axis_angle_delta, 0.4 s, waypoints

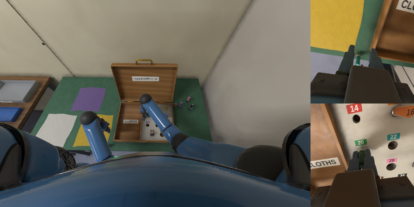R 457 58 64, 0 0 -100, 0 -100 0, 14. L 315 336 117, 0 0 -100, -1 -100 0, 35. Base. Head 0 60. Camera 97 0 874, 50 0 -87, 0 -100 0

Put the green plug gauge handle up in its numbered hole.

right position: 0.0 0.0 -1.0; rotation: 0.71 -0.69 0.14 0.1; gripper: 0.0
left position: 0.0 0.0 0.0
base: 0.0 0.0 0.0
